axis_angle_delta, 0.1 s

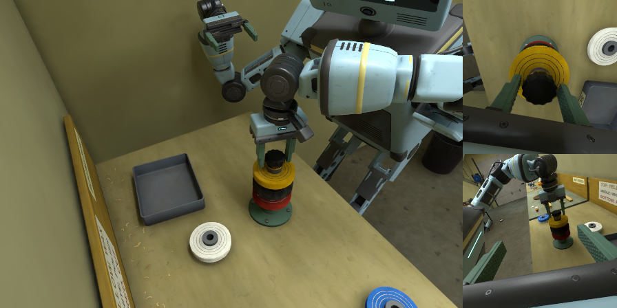R 387 -249 327, 21 97 -15, 97 -22 -6, 110. L 522 85 192, 1 0 -100, 93 -38 1, 56. Camera 884 444 675, -41 -61 -68, -81 58 -3

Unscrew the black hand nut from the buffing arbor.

right position: 0.0 0.0 0.0
left position: 0.0 0.1 0.0; rotation: 0.02 0.00 -1.00 28.0
